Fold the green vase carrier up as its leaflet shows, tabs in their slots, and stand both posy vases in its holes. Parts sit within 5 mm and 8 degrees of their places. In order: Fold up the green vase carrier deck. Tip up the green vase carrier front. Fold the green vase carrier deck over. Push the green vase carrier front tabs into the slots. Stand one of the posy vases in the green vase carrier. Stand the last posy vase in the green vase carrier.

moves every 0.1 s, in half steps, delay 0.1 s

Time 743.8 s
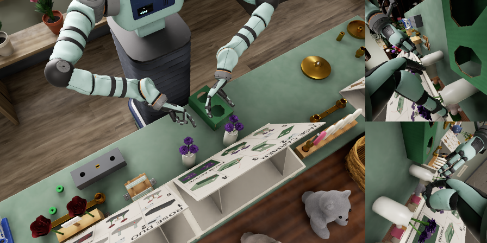C561 R491740376524550417596500527000t528565579i524593602m505534554e398676396 L530739396538555425589500545081t513510603i518411604m503411605e577695495

L521530460t500496501i500507501m500505500
L523532456t500496501i500506501m500505500
L523530458t500495501m500505500
L521526462t500493501i500504501m500501500
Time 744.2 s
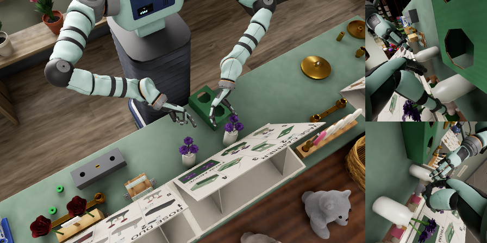C561 R491740376523550417596500527000t528565579i524593602m505534554e398676396 L534745387538555425589500545078t513507604i517418605m503416605e574697491

L519524468t500498500i500501500m500502500
L517522470t500496500i500503500
L515518470t500501500i500498500
L510510482i500498500
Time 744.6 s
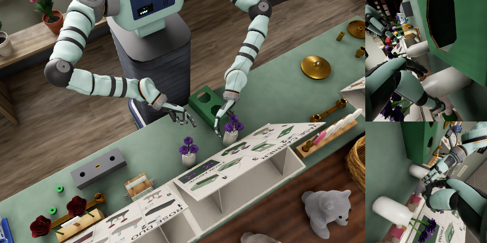C561 R491740376524550417596500527000t528565579i524593602m505534554e398676396 L538752379537555425589500545070t513502605i517420606m503418605e570699485

hold
hold
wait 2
Lt500499500i500502500m500503500
Lt500497500i500504500m500505500
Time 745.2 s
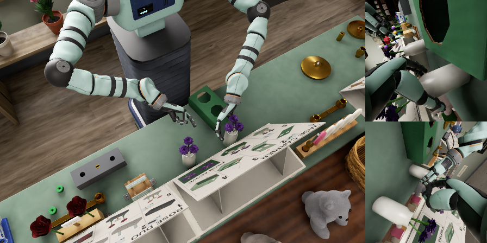C561 R491740376524550417596500527000t528565579i524593602m505534554e398676396 L539753377538555425589500545073t513503605i518418606m503418605e568699483

Lm500505500
Lt500497500i500504500m500505500
Li500503500m500505500
Lt500498500i500504500m500505500
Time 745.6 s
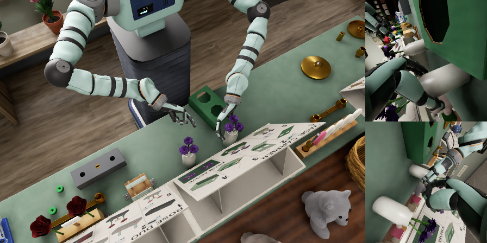C561 R491740376524550417596500527000t528565579i524593602m505534554e398676396 L539753377538555425589500545065t513500605i517422606m504423605e568699483

Lt500498500i500503500m500505500
Li500504500m500505500
Lt500498499i500503500m500505500
Li500504500m500505500
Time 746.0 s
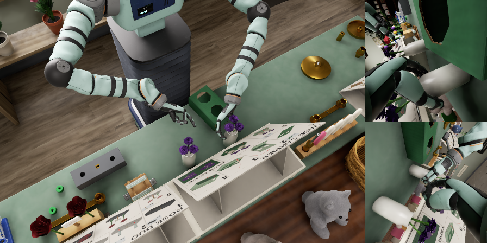C561 R491740376524550417596500527000t528565579i524593602m505534554e398676396 L539753377538555425589500545057t513498605i517427606m504429605e568699483

Lt500497500i500504500m500505500
Lt500495500i500504500m500499500
Lt500494500i500504500m500498500
Li500505500m500498500
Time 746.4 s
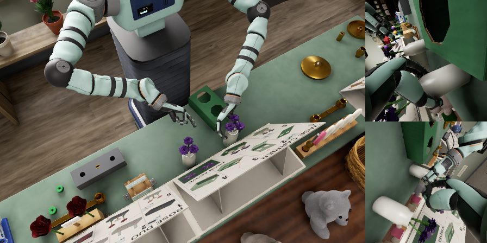C561 R491740376524550417596500527000t528565579i524593602m505534554e398676396 L539753377538555425589500545050t513494605i517431606m504433605e568699483

Lt499500500i500501500m500501500
Lt500490499i500507499m500505499
Lt501479497i500514497m500508498
Lt502471494i500519496m500510498
L500492504
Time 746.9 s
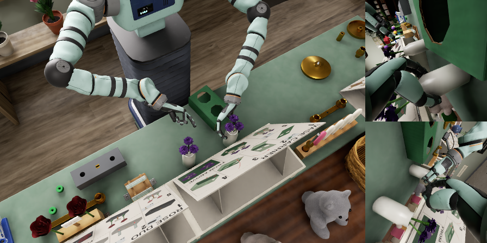C561 R491740376524550417596500527000t528565579i524593602m505534554e398676396 L539753377538555425589500545045t513491604i518433605m503433605e568699483

L498470504t502470493i499520496m500511498
L496446506
L488432520
L481428534
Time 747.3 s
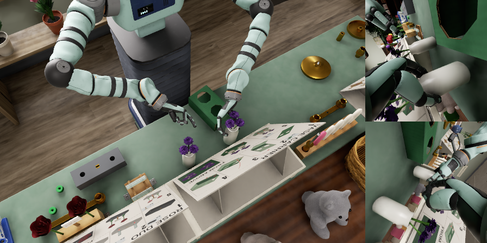C561 R491740376524550417596500527000t528565579i524593602m505534554e398676396 L539745378538555425589500545044t513490604i517433605m503434605e570695483

L475432545
L473440553500502500500
L471458567500504500500
L474474579500504500500
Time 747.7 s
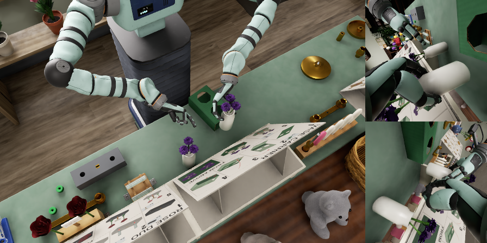C561 R491740376524550417596500527000t528565579i524593602m505534554e398676396 L533732389537554425590500544044t513490604i517433605m503434605e576686489

L476492587500506500500
L478502584500508502500
L487502552
L494498518
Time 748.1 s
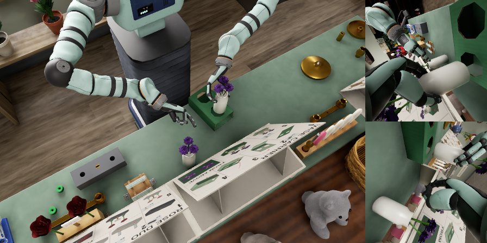C561 R491740376524550417596500527000t528565579i524593602m505534554e398676396 L529731406534555423592500540044t513490604i517433605m503434605e582687501

hold
L498498500
hold
hold
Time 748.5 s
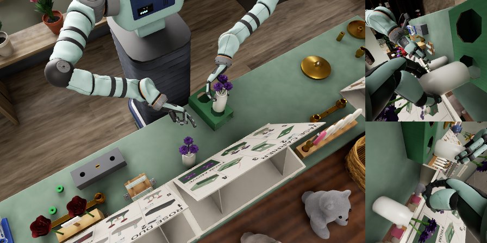C561 R491740376524550417596500527000t528565579i524593602m505534554e398676396 L529731407533555423592500540044t513490604i517433605m503434605e582688502

L496506498504500498500
L494516494508500496500
L496520494506500496500
L496520496504500498500
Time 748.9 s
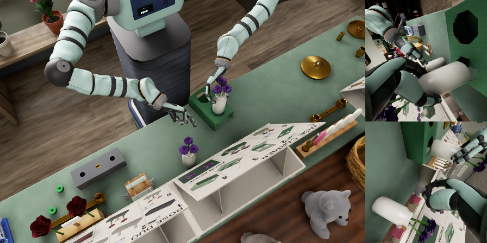C561 R491740376524550417596500527000t528565579i524593602m505534554e398676396 L528734406535557425592497540044t513490604i517433605m503434605e581687500

L496520502
L498522504
L500532504
L500540504
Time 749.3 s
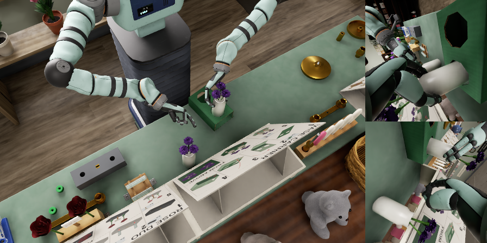C561 R491740376524550417596500527000t528565579i524593602m505534554e398676396 L528740405535558426592496540044t513490604i517433605m503434605e580691499

L500542502
L498538502t500471493m501511497
L498528504
L498516504
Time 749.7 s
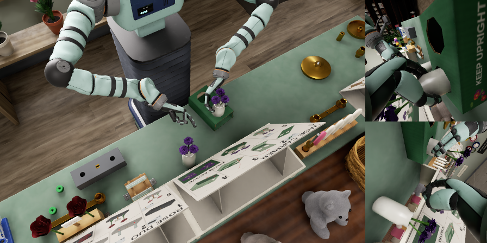C561 R491740376524550417596500527000t528565579i524593602m505534554e398676396 L528750405535558426592496540044t513490604i517433605m503434605e578698500

L498508502
L498500502
hold
L500498502
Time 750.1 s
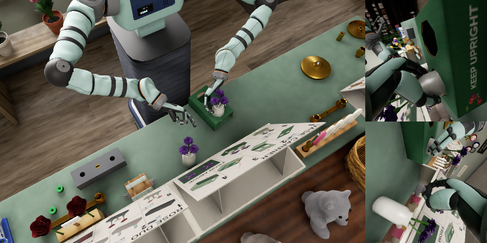C561 R491740376524550417596500527000t528565579i524593602m505534554e398676396 L528752405535558426592496540044t512490604i517434605m503434605e578701500

Lt501477496i500515497m501508498e500494496
Lt500492500i500505500m500503500
Lt500501500i500499500m500499500
Lt500501500
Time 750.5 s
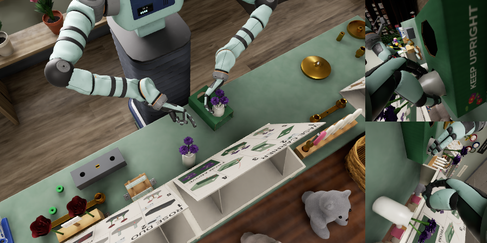C561 R491740376524550417596500527000t528565579i524593602m505534554e398676396 L528752405535558426592496540046t512492605i517433605m503434605e578700500

Lt500501500i500498500m500498500
Lt500501500i500498500m500497500
Lt500505500i500494500m500494500
Lt500509499i500489500m500489500
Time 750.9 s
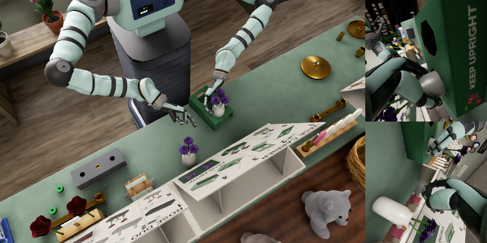C561 R491740376524550417596500527000t528565579i524593602m505534554e398676396 L528752405535558426592496540051t512494605i517431605m503431605e578700500

Lt501511499i500489500m500489500
Lt501506500
Li501498500
Lt500499501
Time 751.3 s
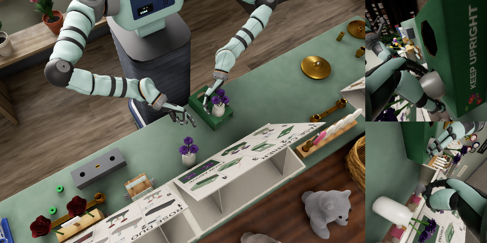C561 R491740376524550417596500527000t528565579i524593602m505534554e398676396 L528752405535558426592496540072t513504604i517419605m503420605e578700500

hold
hold
Lt500499500
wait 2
Rt500499502m500499501
Rt499488513i498499501m500498510
Rt495463525i496498502m500508534
Rt489440524i495496503m499535548
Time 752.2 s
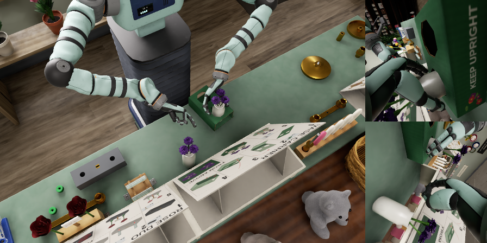C561 R491740376524550417596500527000t528563583i523593602m505533556e398676396 L528752405535558426592496540070t513502605i518420605m503419605e578700500

Rt489442514i496497502m499555540
Rt489455501m499548519
Rt493475496
Rm500511499
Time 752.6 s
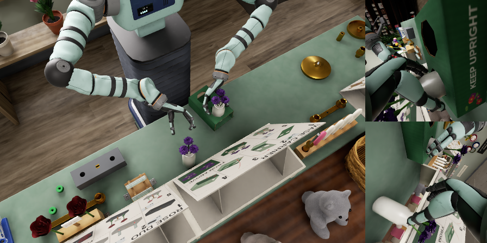C561 R491740376524550417596500527070t517501606i518589604m504579606e398676396 L528752405535558426592496540070t513502605i518420605m503419605e578700500

hold
hold
R506508486t500504501i500493501m500496500 L488486524
R509518470 L477476546
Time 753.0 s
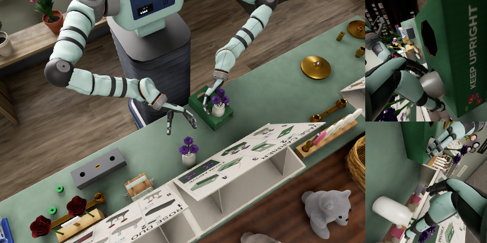C561 R491740376524550417596500527081t513489603i518589604m504589605e398676396 L528752405535558426592496540070t513502605i518420605m503419605e578700500

R511518466t500505501m500495500 L473474553
R511518466t500504501i500499500m500501500e518510498 L477474554
R509518468t500507501i500496501m500499500 L491470560
R509516470t500502500i499500500m500498500 L509470566
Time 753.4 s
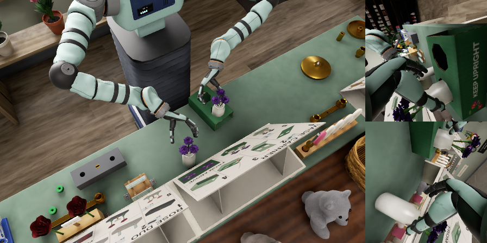C561 R494745369524550417596500527076t513495605i518582605m504585605e401679396 L523747416535558426592496540070t513502605i518420605m503419605e581700506

R509514472t500503501i500498501m500499500 L531470567
R507514474t500508501i500495501m500497500 L551472565
R506512476t500499500i500501500m500500499 L559474565
R508512478t500504500i500498500m500498500 L561474563
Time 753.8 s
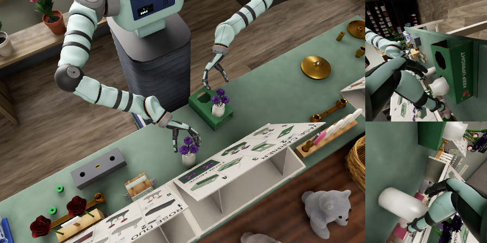C561 R496749361524550417596500527069t513500606i518579606m504584605e404683396 L530741431535558426592496540070t513502605i518420605m503419605e586692521

R508512476t500508500i500495500m500497500 L561474563
R504512476t500511500i500493500m500496500 L557476559
R502506486t500493499i500505499m499500500 L535484537
Rm500502500
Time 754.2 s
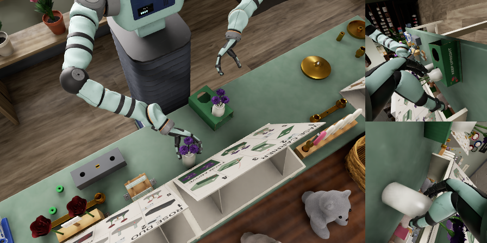C561 R497753356524550417596500527057t513508606i518574606m504580605e406687396 L543735444535558426592496540070t513502605i518420605m503419605e587679540

Ri500507499m500502500
hold
hold
hold
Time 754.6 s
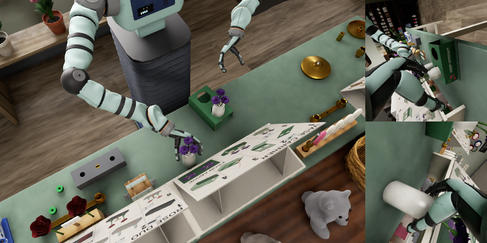C561 R498753355524550417596500527072t513497605i518582605m503582605e406687396 L545735445535558426592496540070t513502605i518420605m503419605e587678542

hold
R496494502
hold
hold
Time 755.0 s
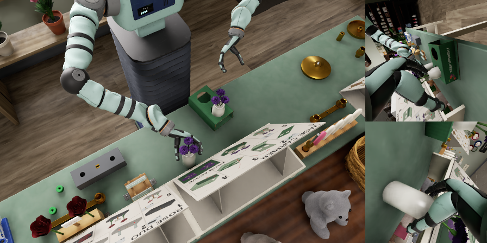C561 R497753355524550417596500527072t513497605i518582605m503582605e406687396 L545735445535558426592496540070t513502605i518420605m503419605e587678542

hold
Rt500503500i500495500m500495500
hold
Rt500503500i500495500m500495500
Rt500503499i500495500m500495500
Ri500495500m500495500
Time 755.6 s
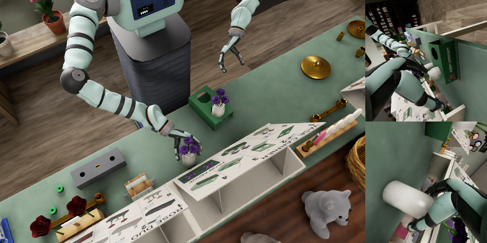C561 R497753355524550417596500527065t513500605i518577605m503577605e406687396 L545735445535558426592496540070t513502605i518420605m503419605e587678542

Rt500503500i500495500m500495500
Rt500506500i500495500m500495500
Ri500495500m500495500
Rt500505500i500499500m500495500
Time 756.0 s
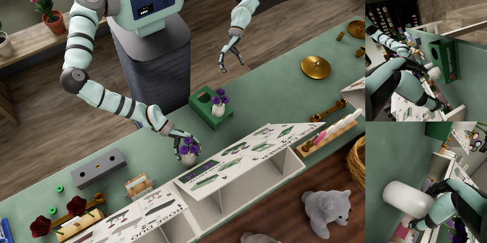C561 R497753355524550417596500527055t513503605i518571605m503571605e406687396 L545735445535558426592496540070t513502605i518420605m503419605e587678542

Rt500505500m500495500
Rt500505500i500501500m500495500
Rt499500500m500501500
Rt500510499i500493499m500497499
Rt501521497i500486498m500493498
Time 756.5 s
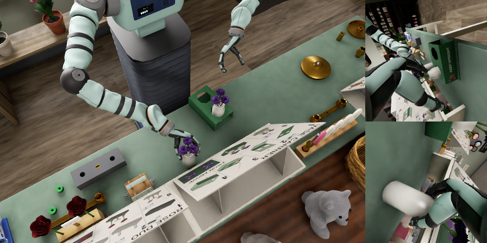C561 R497753355524550417596500527048t513509604i518570605m503568606e406687396 L545735445535558426592496540070t513502605i518420605m503419605e587678542

Rt502529494i500480497m500488497
hold
R498482502t502529493i499480496m500487497
R496454504
R492432512e490440496
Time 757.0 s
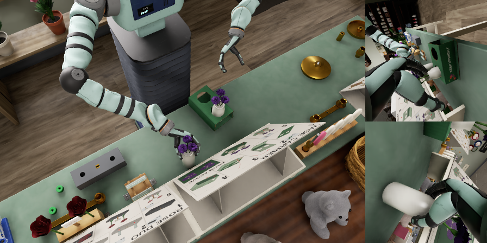C561 R497750355523550417596500527043t513511605i518567605m503566605e406686396 L545735445535558426592496540070t513502605i518420605m503419605e587678542

R485424526i499481497m501489498e484432498
R479426540500498500500e474436503
R477430552500496500500e470442505
R481442566500492500500e472456507
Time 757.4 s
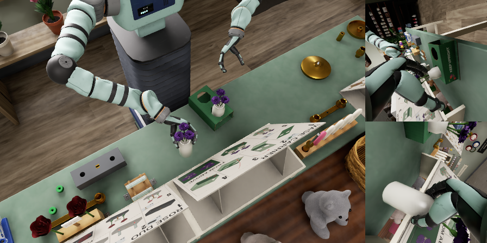C561 R494735362524550417596500528043t513511605i517567605m503566606e401672396 L545735445535558426592496540070t513502605i518420605m503419605e587678542

R488462580500486500500e476472506
R496472590500482500500e484478504
R500488596500478500500e494492502
R508494598500474500500
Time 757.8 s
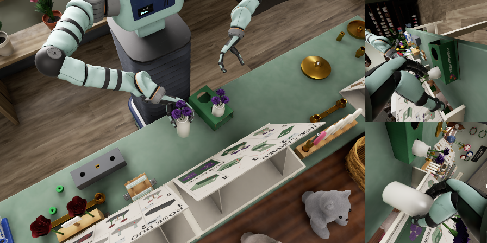C561 R493728380533550420592500539043t513511605i517567605m504566606e396665397 L545735445535558426592496540070t513502605i518420605m503419605e587678542

R516494596500472500500
R522502596500472500500
R526502591502470500500
R532502589502468500500e540506495
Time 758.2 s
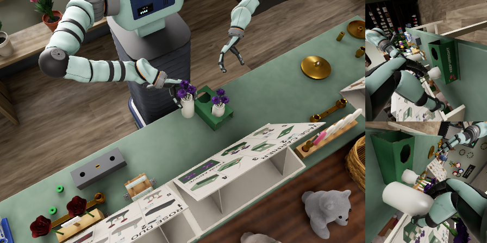C561 R498728401549550429582500557043t513511605i517567605m504566606e398666397 L545735445535558426592496540070t513502605i518420605m503419605e587678542

R538504585500466500500e552508497
R548508575500464500500e554512497
R559512561500464500500e558522499
R549512539500472500500e548520501
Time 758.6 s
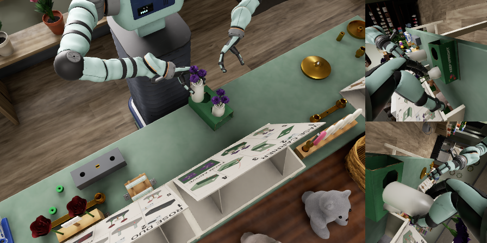C561 R509730419566550444565501576043t513511605i517567605m504566606e409668396 L545735445535558426592496540070t513502605i518420605m503419605e587677542

R520504518e522510502
Re502504500
R496494500
R496496500
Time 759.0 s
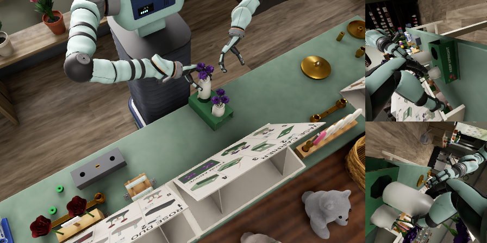C561 R514732422570550450558501582043t513511605i517567605m504566606e415670396 L545735445535558426592496540070t513502605i518420605m503419605e587677542

hold
hold
R498498500
R498498500
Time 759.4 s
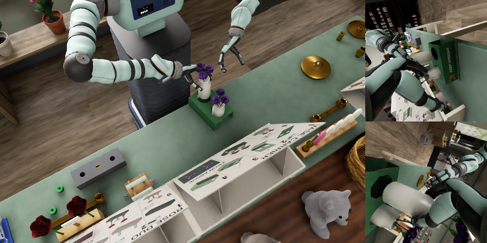C561 R514732422570550450558500582043t513511605i517567605m504566606e415670395 L545735445535558426592496540070t513502605i518420605m503419605e587677542

hold
hold
R500506502500500502500
R502518502502500506500
R500520504
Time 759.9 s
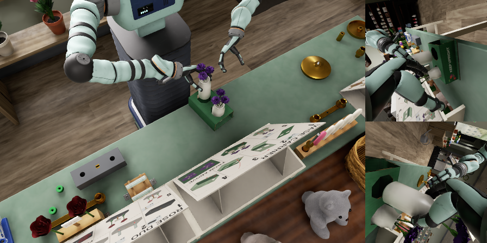C561 R514733422570551450558501582043t513511605i517567605m504566606e415671396 L545735445535558426592496540070t513502605i518420605m503419605e587677542

R498520502500500502500
R496520502e506514500
R496524502
R498530502
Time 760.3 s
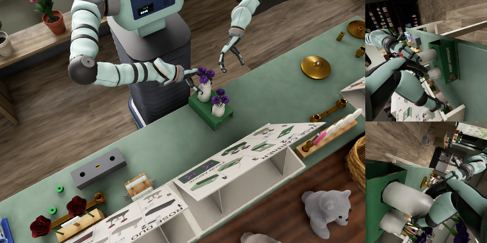C561 R515738422569553450558502582043t513511605i517567605m504566606e417674396 L545735445535558426592496540070t513502605i518420605m503419605e587678542

R498538502
R498540502
R496536502
R496528502
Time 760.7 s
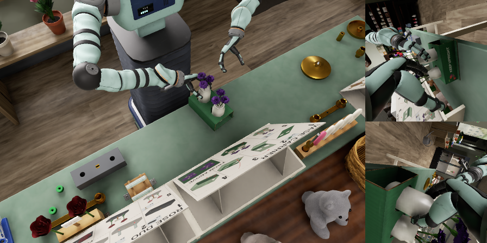C561 R515747422569553450558502582043t513511605i517567605m504566606e418682396 L545735445535558426592496540070t513502605i518420605m503419605e587678542

R496518502
hold
hold
R498498500t500522496i500485498m500491498
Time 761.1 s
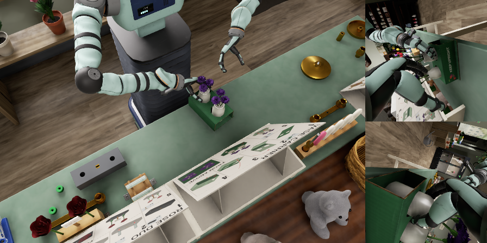C561 R515752422569553450558501582043t513511605i517567605m503566606e417687396 L545735445535558426592496540070t513502605i518420605m503419605e587677542

Rt500508499i500495499m500497499
Rt500499500i500501500m500501500
Rt500499500i500501500m500501500
Rt500498500i500502500m500502500
Rt500498500i500502500m500502500
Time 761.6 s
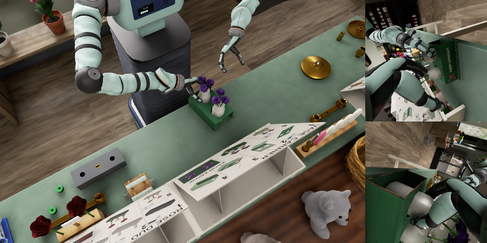C561 R515752422569553450558501582048t513508605i518570605m503568606e417687396 L545735445535558426592496540070t513502605i518420605m503419605e587678542

Rt500494500i500505500m500506500
Rt500491500i500510500m500510500
Rt500490500i500510500m500511500
Rt500494500i500506500
hold
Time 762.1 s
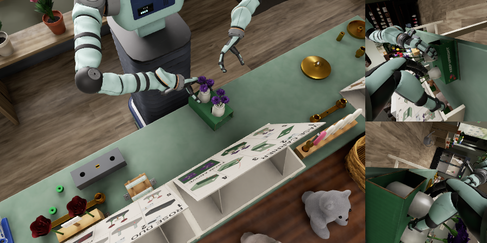C561 R515752422569553450558502582066t513500605i518579606m503577606e417687396 L545735445535558426592496540070t513502605i518420605m503419605e587678542

hold
hold
hold
R474488517t500494499i500506499m500507499
R453476533t500492499i500508499m500509500e476478494
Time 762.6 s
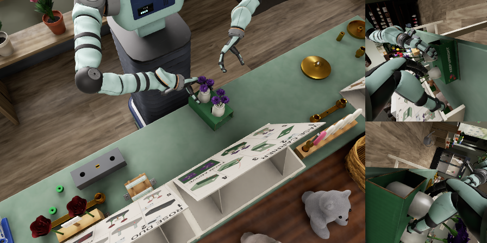C561 R514752423569553450558502582071t513497605i518581606m503581606e417687396 L545735445535558426592496540070t513502605i518420605m503419605e587678542

R445472537e472476495
R441472535e464480495
R433470525e450480497
R422468516e432476499
